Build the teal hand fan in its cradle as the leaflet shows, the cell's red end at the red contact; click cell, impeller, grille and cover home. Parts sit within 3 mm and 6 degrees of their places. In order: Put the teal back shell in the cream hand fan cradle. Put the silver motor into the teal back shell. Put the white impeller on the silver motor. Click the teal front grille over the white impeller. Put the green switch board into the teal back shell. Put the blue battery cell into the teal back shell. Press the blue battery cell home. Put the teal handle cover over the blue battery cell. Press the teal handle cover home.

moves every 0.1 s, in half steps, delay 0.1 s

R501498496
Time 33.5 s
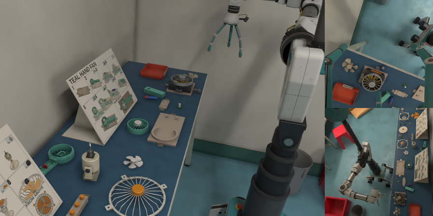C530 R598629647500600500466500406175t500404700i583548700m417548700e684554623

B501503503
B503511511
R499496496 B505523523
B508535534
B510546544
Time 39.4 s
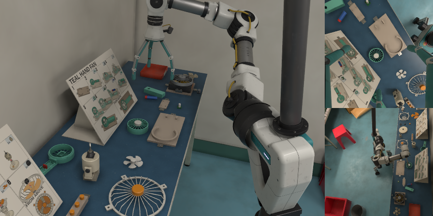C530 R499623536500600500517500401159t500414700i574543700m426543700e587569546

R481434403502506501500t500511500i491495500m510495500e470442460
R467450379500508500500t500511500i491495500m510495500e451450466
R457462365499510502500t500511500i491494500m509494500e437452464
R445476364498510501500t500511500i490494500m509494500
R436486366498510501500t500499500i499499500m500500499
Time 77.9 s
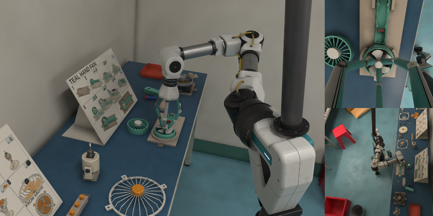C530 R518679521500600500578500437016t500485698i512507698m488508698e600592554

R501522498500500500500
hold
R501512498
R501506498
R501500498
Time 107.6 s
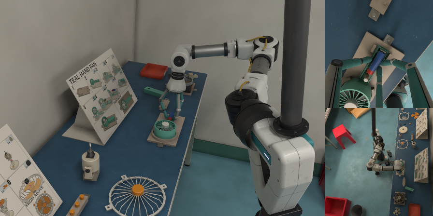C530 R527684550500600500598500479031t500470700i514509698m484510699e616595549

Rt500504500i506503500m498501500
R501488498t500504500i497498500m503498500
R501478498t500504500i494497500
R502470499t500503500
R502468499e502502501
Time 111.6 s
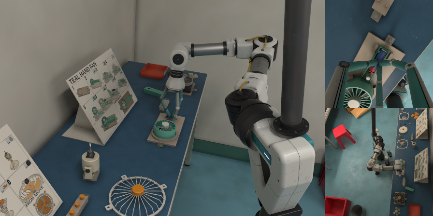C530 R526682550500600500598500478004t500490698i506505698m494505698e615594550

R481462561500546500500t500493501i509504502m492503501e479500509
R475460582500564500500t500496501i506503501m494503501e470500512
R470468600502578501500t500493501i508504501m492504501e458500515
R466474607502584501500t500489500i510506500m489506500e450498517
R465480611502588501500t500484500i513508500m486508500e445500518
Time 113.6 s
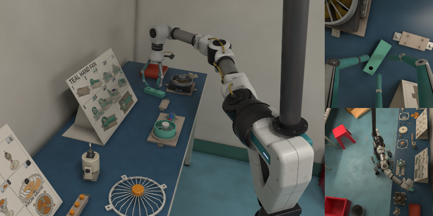C530 R504678620500600499452499412057t500465700i530517699m469518699e572605559

hold
hold
R503508497502500501500
R504522495502502501500
R504532495
R503538497
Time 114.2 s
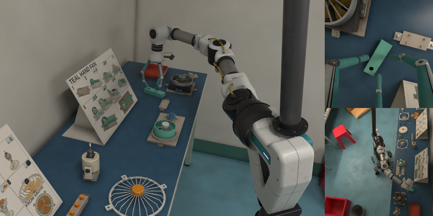C530 R504680620500600500451500413057t500465700i530517699m469518699e572605559

R503538497
R503536497
R503526497
hold
hold
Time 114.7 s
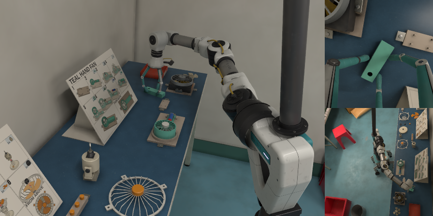C530 R504687620500600500451500413057t500465700i530517699m469518699e572606559

Rt500503500i498499500m502499500
Rt500505500i496498500m504498500
Rt500505500
R502496499t500504500i497498500m504498500
Rt500510497i489493497m511493497
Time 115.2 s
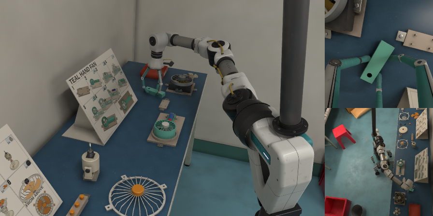C530 R504688620500600501451500413050t500469700i527516699m472516699e572606559

Rt500521494i475485492m525485492
Rt500527491i468480487m530481488
Rt500521494i484484494m516485494
Rt500515496i497490498m503491498
Rt500512497i509494502m491494502
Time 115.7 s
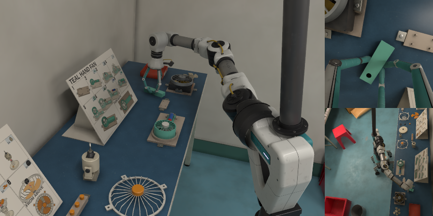C530 R504688620500600500451500413026t500470699i506513694m494513694e572606559

Rt500508499i512496503m488496503
Rt500506499i514497503m487497503
Rt500504499i510498502m490498502
R503492497t500502500i506501501m494501501
R505474491500496500500i505499501m495500501
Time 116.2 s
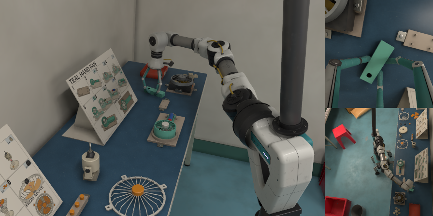C530 R504688620500600501451500413040t500469699i519515698m481515698e572606559

R507454481500488500500t500505499i500497499m500497499
R514438456502470501500t500509498i493493498m507493498
R524430428502450501500i491494497m509493497e557466497
R533436405500434500500t500510497i490494497m510493497e575460492
R537448390500422500500t500510498i494494498m506495498e580464489
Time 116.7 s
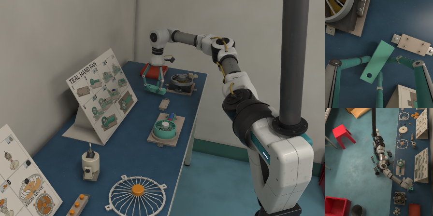C530 R505680615500600501462501408040t500470699i520515698m480514698e578601559

R539462384499418498500t500507498i501496500m499497500
R537472382499416498500t500505499i506497501m494497501
R539478382499416498500t500503500i506498501m494498501
R539484382498416499500t500502500i506499501m494499501
R539488382498416499500t500504500i499498500m501498500e560494486
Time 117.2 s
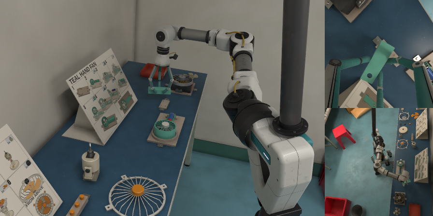C530 R511673594500600502514502401041t500470699i520515698m480515698e594593555

R537492382498414499500t500508499i492495498m508495498e558502487
R537496382498414499500t500511497i487493496m513493496e551506487
R537500382499414498500t500509498i491495497m509495497e547506486
R539506382499416498500t500506498i499497499m500498499e543506487
R539510382499416498500t500504499i506498501m494498501e541508488
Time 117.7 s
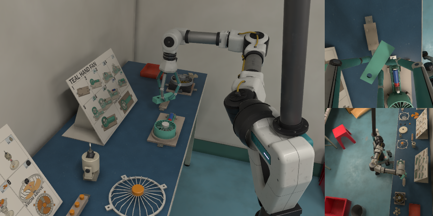C530 R518672572499600502566502425034t500471699i514515697m486515697e607592552

R538516386499418498500t500503500i508498502m492499502e536512491
R536524394498424499500t500502500i508499502m492499502
R528534416498440499500t500502500i503499501m497499501
R518540443498458499500i497498499m503498499
R511532468t500505499i492496498m508496498
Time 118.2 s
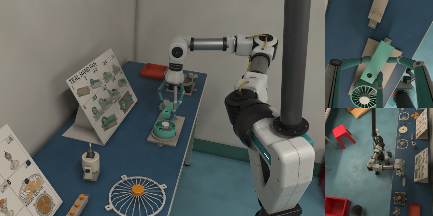C530 R525676551500600502595501468044t500470699i522516699m478516699e615593549

Rt500506499m508496498
Rt500508498i492495498m507496498
Rt500507499i499497500m501498500
Rt500505500i502497501m498498501
Ri503498501m496498501
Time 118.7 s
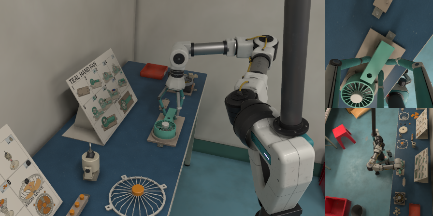C530 R526680547500600501597500477037t500471699i516516698m484516697e615594549

Rt500503500i504498501m495498501
R503500497498500499500i504498500
R501504496t500503499i504498500
R501508496t500502499i503498500m498498500
R501512496
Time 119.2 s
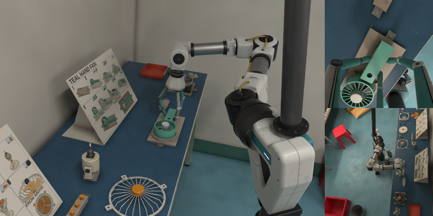C530 R526680547500600500597500477042t500470700i521516699m479516699e615594549

R503514497m498499500
R503514497
R502510499
Rm500498500
Rt500503500i499498500m502497500
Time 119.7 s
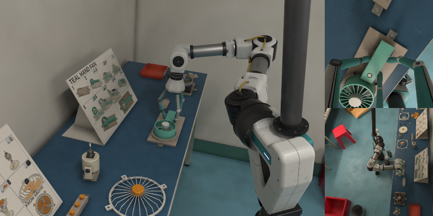C530 R526683546500600500597500477044t500470700i522516699m478516699e614594550

Ri497497499m503497499
hold
Ri499498500m500498500
Ri500499500m500499500
Rt500501500
Rt500499500i501500500m499500500
Rt500498500i501501500m499501500
Rt500498500i502501500m498501500
Rt500498500i503501500m498501500
Rt500496500i506502500m495502500
Rt500498499i506502500m495501500
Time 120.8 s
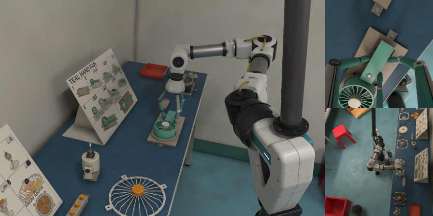C530 R526684547500600500597500477050t500466700i525517699m475517699e614594550

Ri505501500m495501500
hold
R501496498m498500500
R501486498
R501476498
R502468499
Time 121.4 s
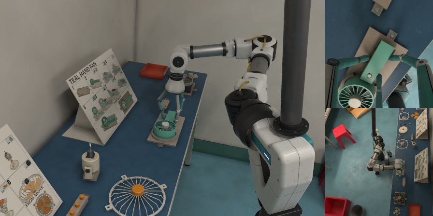C530 R526683547500600500597500477057t500465699i530518699m470518699e614594550

R502466499
R496474499e495506503
R490484499
R489492501
hold
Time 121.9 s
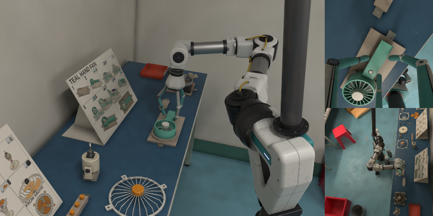C530 R525679547500600500597500477057t500465699i530518699m470518699e614594549

R498496499
Rt500502500i499498500m501499500
Rt500508500i494496500m506496500
Rt500511500i491494500m509494500
Rt500511500i491495500m509494500
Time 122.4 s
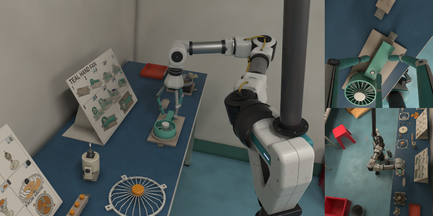C530 R524678547500600500597500477048t500470699i526515699m473516699e613594550

Rt500511500i491495500m509494500
Rt500511500i491495500m509495500
Rt500500501i499500500m501500500
Rt500511496i485491495m515492495
Rt500502500i499499500m501500500
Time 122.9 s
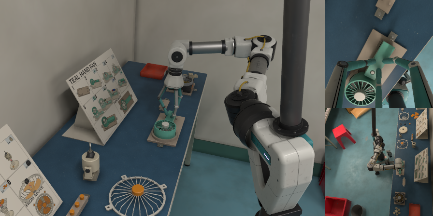C530 R524678547500600500597500477020t500484699i515509699m485509699e613594550

Rt500503500i499499501m502499501
Rt500503499i495497499m505497499
Rt500523490i471483486m529483486
Rt500501500i499499500m501499500
Rt500502501i497499500m503499500
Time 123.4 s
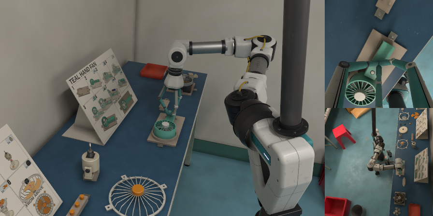C530 R524678547500600500597500477000t500494696i504502696m496502696e613594550

Rt500494503i506504503m494504503
R502502499t500495502
R502506499i505503502m495503502
R502510499
R502512499
